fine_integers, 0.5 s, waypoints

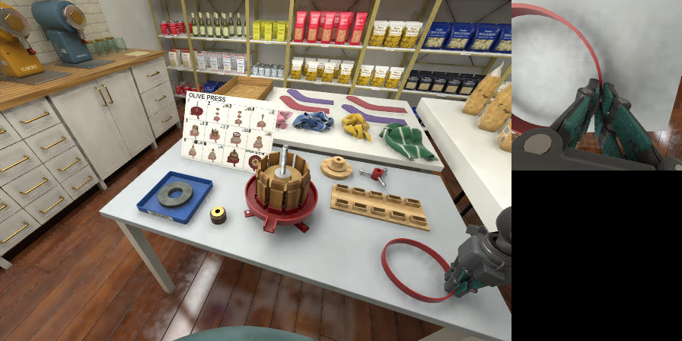R 445 -434 799, -1 0 -100, -42 -91 0, 7. Head 11 40. Camera 134 14 1353, 75 14 -64, 19 -98 0
44507,-43444,79862,30641,-6824,-97,653,1863,6979

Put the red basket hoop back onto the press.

45840,-40280,90094,30621,-6807,-140,0,1889,6963
